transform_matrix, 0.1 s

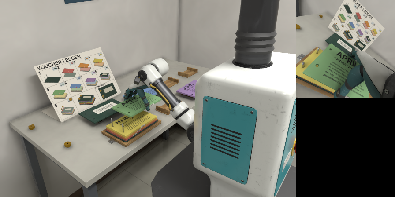R 569 -268 115, 2 3 -100, 100 0 2, 96, tips 16 -22 118, 21 114 119, 4 113 122, -13 113 119, -27 104 102. Base. Camera -133 445 651, 59 -67 -45, -76 -65 -2
matrix: 0.004 1.000 0.022 0.569 1.000 -0.004 0.029 -0.268 0.029 0.022 -0.999 0.115; gripper: 0.096; thumb: 0.016 -0.022 0.118; index: 0.021 0.114 0.119; middle: 0.004 0.113 0.122; ring: -0.013 0.113 0.119; little: -0.027 0.104 0.102
base: 0.000 0.000 0.000

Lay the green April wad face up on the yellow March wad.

matrix: 0.004 1.000 0.022 0.569 1.000 -0.004 0.029 -0.266 0.029 0.022 -0.999 0.115; thumb: 0.011 0.002 0.124; index: 0.021 0.096 0.125; middle: 0.004 0.101 0.124; ring: -0.012 0.099 0.123; little: -0.028 0.105 0.102
